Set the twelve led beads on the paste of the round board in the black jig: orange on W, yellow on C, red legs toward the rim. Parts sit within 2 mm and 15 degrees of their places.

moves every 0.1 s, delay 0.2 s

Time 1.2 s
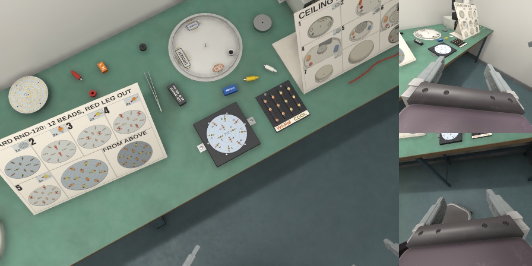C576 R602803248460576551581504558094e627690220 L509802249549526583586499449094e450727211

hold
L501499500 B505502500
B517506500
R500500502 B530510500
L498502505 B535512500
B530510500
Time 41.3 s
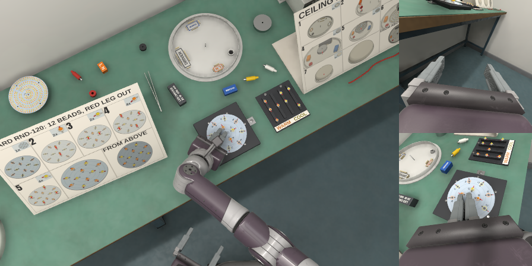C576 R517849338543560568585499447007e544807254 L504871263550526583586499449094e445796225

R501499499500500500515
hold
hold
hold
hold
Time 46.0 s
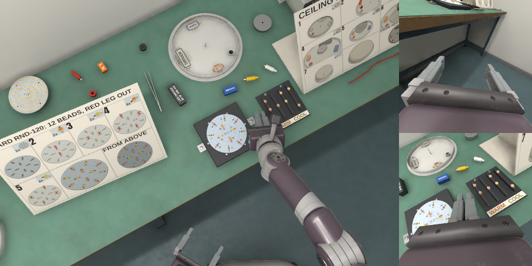C576 R539844349489562577599499515007e577778250 L504871263549526583586499449094e445796225

R461499496500488500500
R460501496500488501500
R461503496500488501500
R468506496500490501500
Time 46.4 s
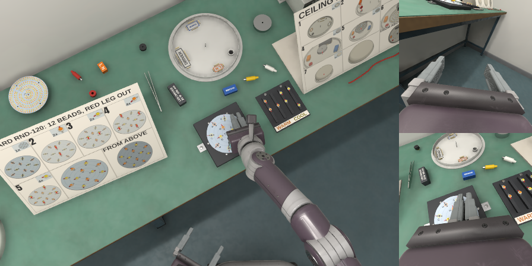C576 R522844348475563574594499533007e571778253 L504871263549526583586499449094e445796225

R477507497501492501500
R487504498501495500500
R496501499500498500500
R499499499
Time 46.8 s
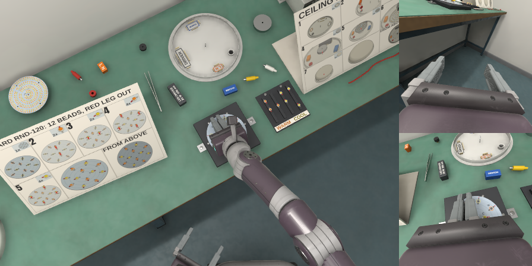C576 R511847347466562571590499544007e566780256 L504871263549527583586499449094e445795225

R501500499
hold
hold
hold
R501501499
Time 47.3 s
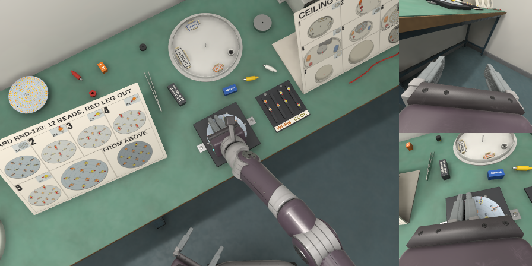C576 R510847347466562570590500544007e566780256 L504871263550526583586499449094e445796225

R501503499
R501503499
R500502500
hold
R501500499
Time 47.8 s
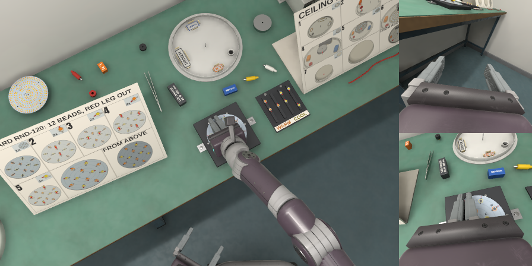C576 R510849347466562570590499544007e566781256 L504871263550526583586499449094e445796225

hold
hold
R501499499500500500515
hold
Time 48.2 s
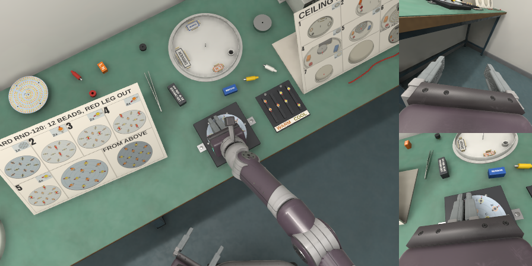C576 R510849347466562570590500544007e566782256 L504871263550526583586499449094e445796225

hold
hold
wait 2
R502494500
R505489501
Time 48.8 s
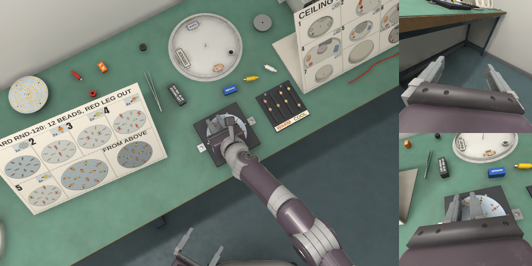C576 R510849347466562570590499544022e566781256 L504871263550526583586499449094e445796225

R515487505500498500500
R526488510500497500500
R534492515500496500500
R539496518500495500500
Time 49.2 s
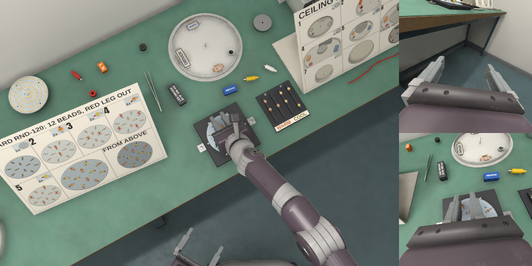C576 R516845350464562569589500546022e569775258 L504871263550526583586499449094e445796225

R541499519500495500500
R541499518501495501500
R541499518500495501500
R540501518500496500500
